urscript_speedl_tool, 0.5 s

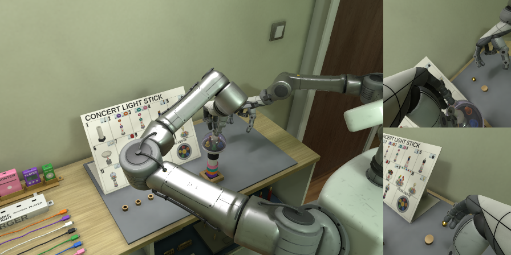R 214 849 1187, -28 91 -30, -74 -1 67, 70, tips 11 5 134, 25 93 135, 6 87 135, -11 43 71. L 101 741 1007, -3 100 6, 36 7 -93, 20, tips 15 -31 134, 26 -66 135, 6 -67 135, -11 -47 61. Base. Camera 986, 2 59 81, 100 -3 0

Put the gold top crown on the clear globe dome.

speedl(in_tool([-0.046, 0.155, 0.121, -0.09, -0.64, 0.11]), a=5) # right
rq_move(164) # right
set_thumb([0.006, 0.033, 0.000]) # right
set_index([0.000, -0.023, 0.000]) # right
set_middle([0.000, -0.017, 0.000]) # right
set_ring([0.000, 0.000, 0.000]) # right
speedl(in_tool([-0.121, 0.023, -0.025, -0.06, 0.48, 0.07]), a=5) # left
rq_move(183) # left
set_thumb([0.001, -0.002, 0.000]) # left
set_index([0.000, -0.003, 0.000]) # left
set_middle([0.000, -0.003, 0.000]) # left
set_ring([0.000, 0.005, 0.016]) # left
set_base([0.000, 0.000, 0.000])
